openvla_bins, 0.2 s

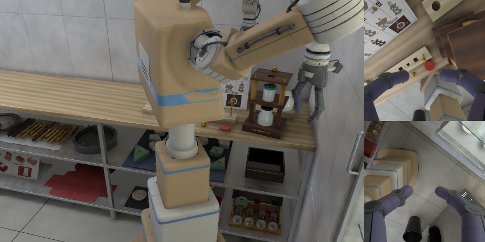R 338 -20 879, 0 87 50, 30 47 -83, 33, tips 0 -25 146, 0 24 147. L 314 -319 1565, 1 87 49, 68 35 -64, 41, tips 0 29 130, 0 -28 131. Base. Camera 838, 0 -87 -49

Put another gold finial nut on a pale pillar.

129 129 128 128 128 128 67 128 128 128 128 128 128 129 128 128 128 128 128 82 128 128 128 128 128 128 123 127 134
